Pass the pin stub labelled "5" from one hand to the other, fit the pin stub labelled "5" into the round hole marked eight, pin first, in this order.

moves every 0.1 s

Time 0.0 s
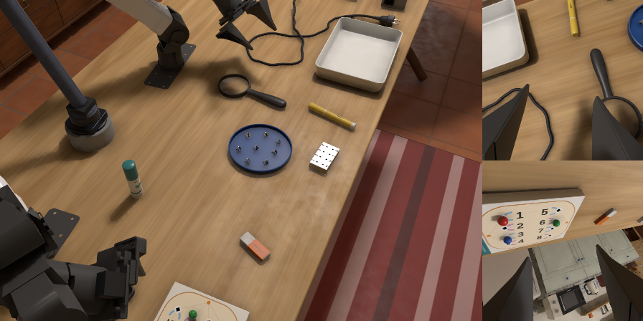C551 R463652310567571521495475597075 L513655469555574461423527442075

R500500500500500500460 L500500500500500500460
R502497508498496502460 L501498499503504499460
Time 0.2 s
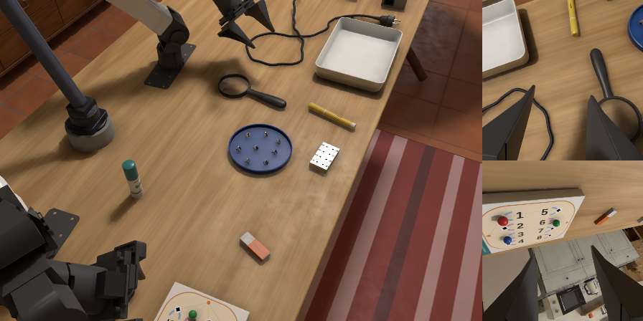C551 R463652310567571522495475597053 L513655469555574461423527443051

R505492519495489505460 L502494497507511498461
R510488534490481508472 L504489494512519496500
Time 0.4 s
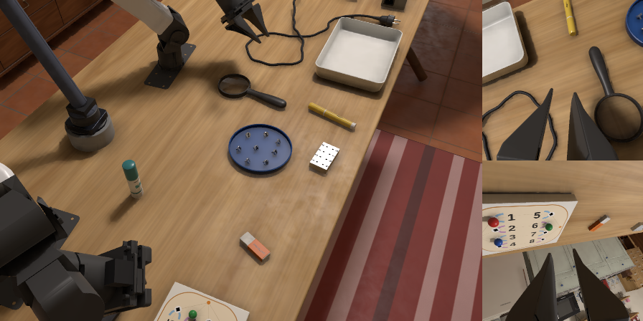C551 R464652315562575525488478597015 L513654468552576461418531451023

R514485546487473508500 L506485492515526494500
R515487555486469507500 L507486489517530493500
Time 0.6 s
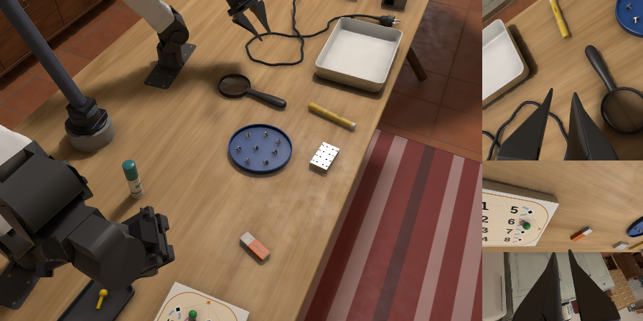C551 R467649325552580530470485594015 L514651467548577459413539471023

R514490557486468506500 L507489488516531493500
R515495559485468504500 L508490486516532493500
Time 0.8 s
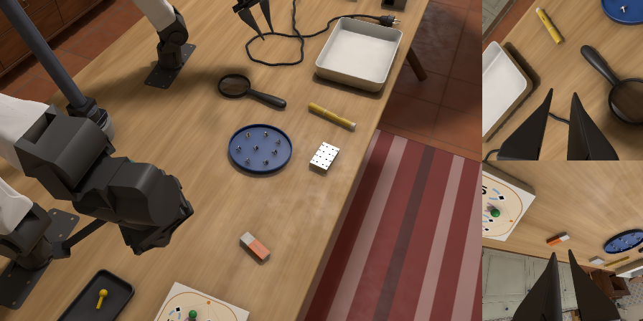C551 R470647337543584533450492586015 L516649464543580457411545494023

R517500557486469503500 L508491487515532493500
R517503556486470502500 L509491487514532492500
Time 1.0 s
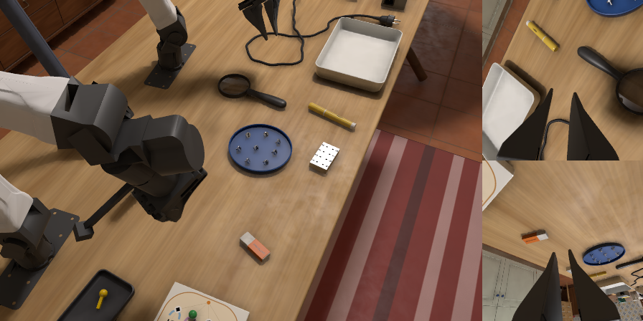C551 R473648348535588533434498575015 L517647461537582456414548518023

R517504556486471501500 L509493486513533492500
R516504555487474499500 L510494485512533493500
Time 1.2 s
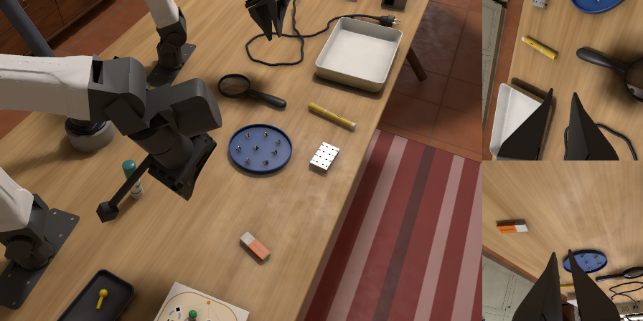C551 R476649359528591531421504561015 L519645459531584455424550541023

R515506556487476497500 L511494484511533493500
R517508557488477496500 L511495483510534493500
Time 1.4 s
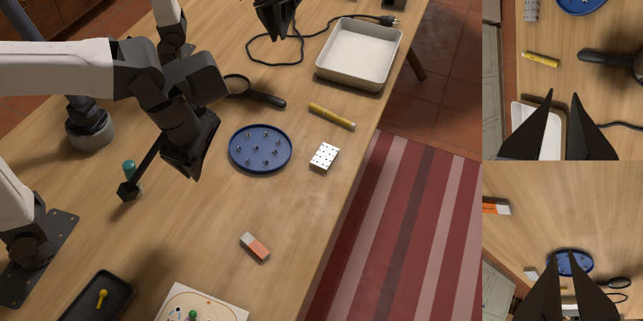C551 R479650370525593527413510548015 L521644456525586455437550560023

R521510558487478495500 L511496482509535492500
R524510556487481494500 L512497481509534493500
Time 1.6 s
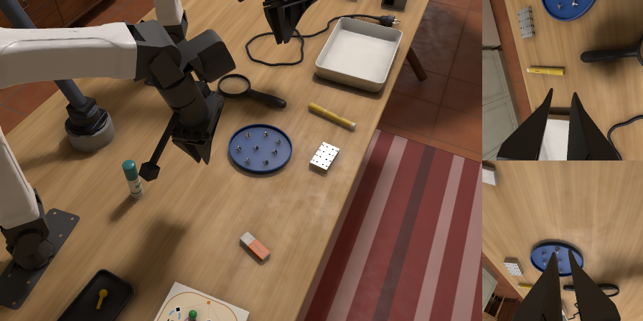C551 R483652381525594523407516534015 L523643452519587454456549575023

R523511555487483493500 L512498481508534493500
R522514554487485492500 L512499480507535492500
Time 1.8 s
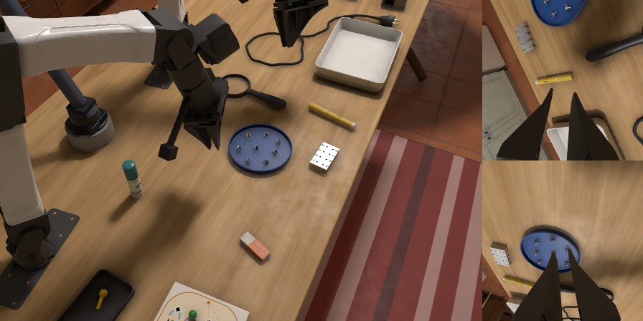C551 R487654391527595518405523523015 L525643448513588455477547585023

R521520553486486491500 L512501479507535492500
R518525547485488489500 L511502479506532493500
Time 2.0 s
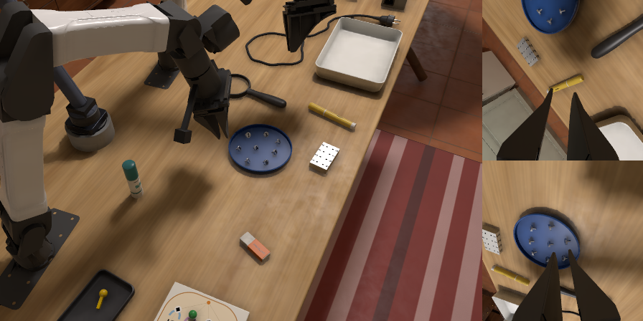C551 R491658401532594511406531512015 L527643444507590457500544590023

R515528536485491489500 L510502481505527495500
R510524523488494490500 L508502486504519497500
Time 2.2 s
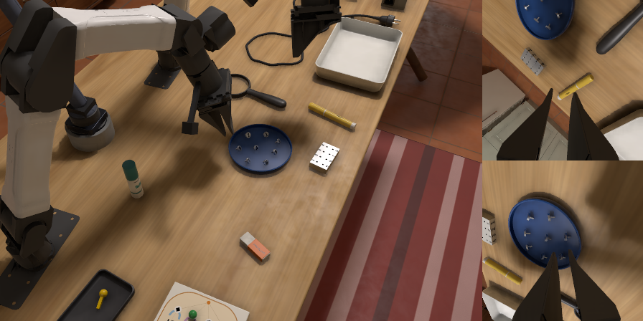C551 R493664406538592504408538504015 L529643441503591458516541590023

R508517513492496493500 L506502491502512497500
R505509507495498496500 L503502495501507499500
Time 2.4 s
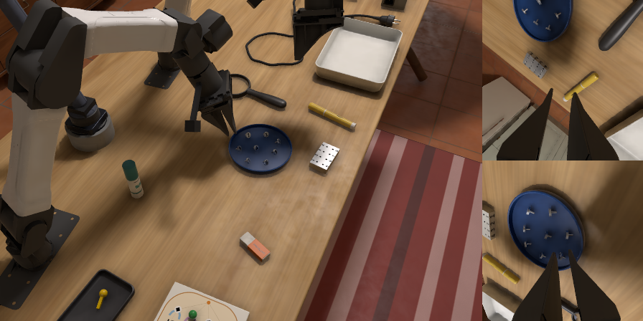C551 R494666408542591502409542501015 L529643440502591459522540589023

hold
hold
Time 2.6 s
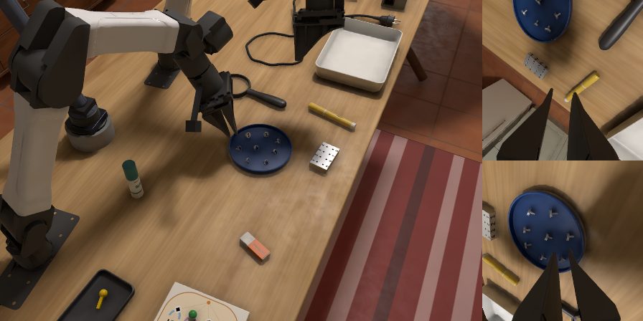C551 R494667408543590500410543501015 L530643440501591459523540589023

hold
R501503502499500499500
R502506502500505500500
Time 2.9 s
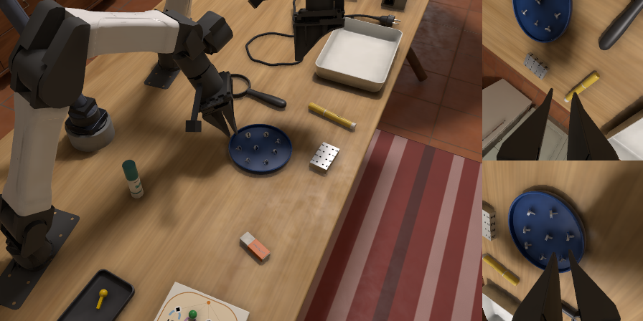C551 R494667408543590500410543501015 L530643440501591459523540589023

R504511502501511500500
R505513502502515500500
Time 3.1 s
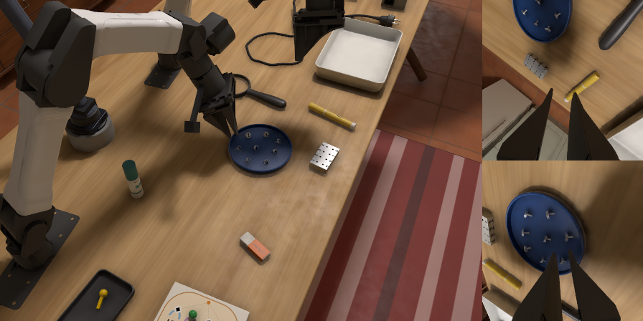C551 R495669409543590498410543509015 L530643440501591459523540589023

R505512502502516500500
R506510501501516500500
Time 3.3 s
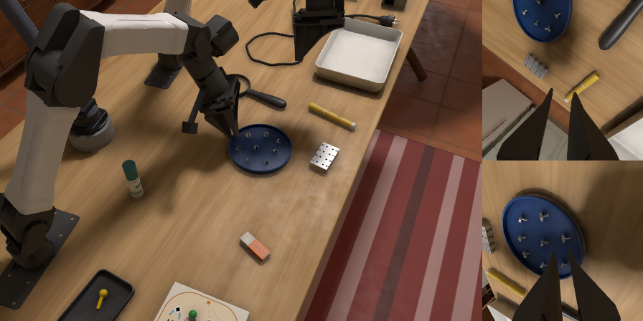C551 R495671410542591495411542519015 L530643440501591459523540589023

R507511499501515500500
R506511497500511500500
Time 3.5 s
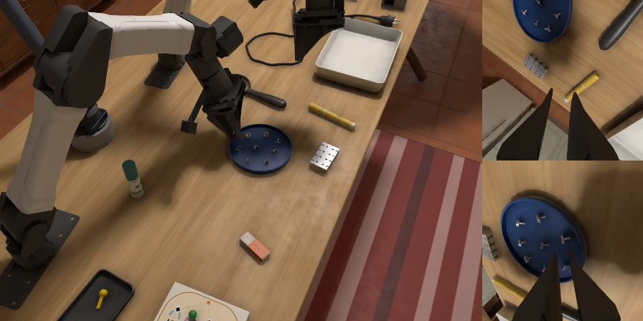C551 R496673410541591493413542528015 L530643440501591459523540589023

R504509497
R503506498
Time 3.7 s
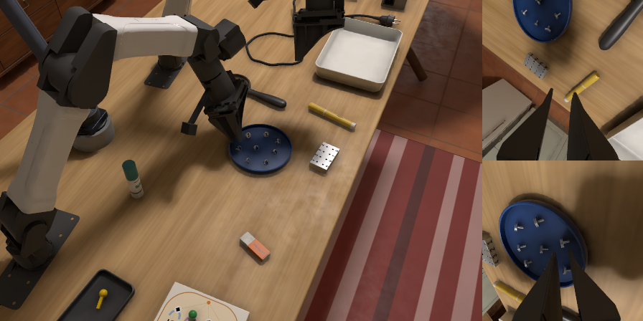C551 R497674410541591492414541529015 L530643440501591459523540589023

hold
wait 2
R503503497
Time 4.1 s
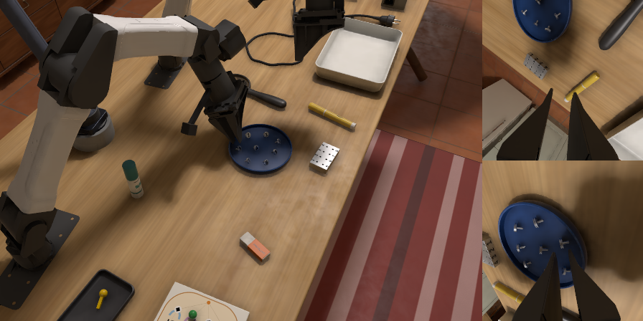C551 R497674410541591492414541529015 L530643440501591459523540589023

R504505496500500500500
R505506496
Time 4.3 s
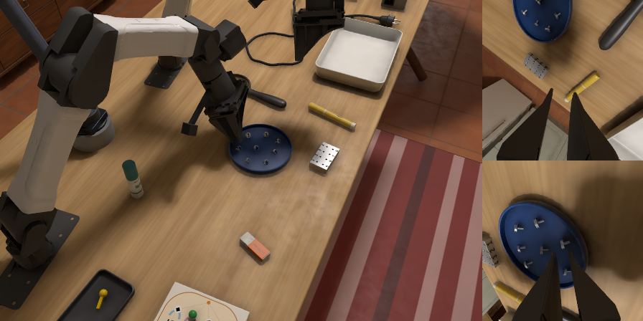C551 R497674409541591492414542529015 L530643440501591459523540589023

R504508496
R503509497500500500500
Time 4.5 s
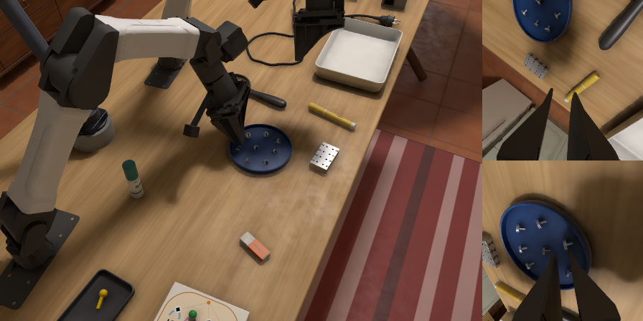C551 R498674409542591492414542530015 L530643440501591459523540589023

R502509497
R501508497499499500500
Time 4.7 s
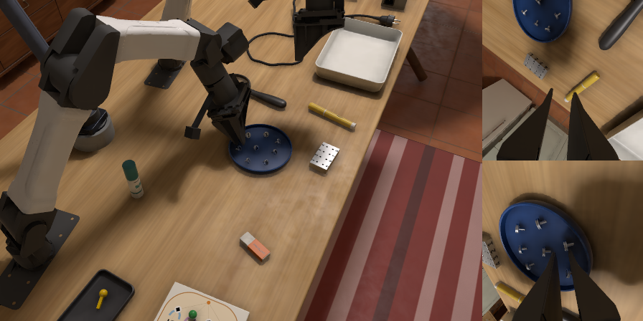C551 R499675409542590493414542530015 L530643440501591459523540589023

hold
R500505497
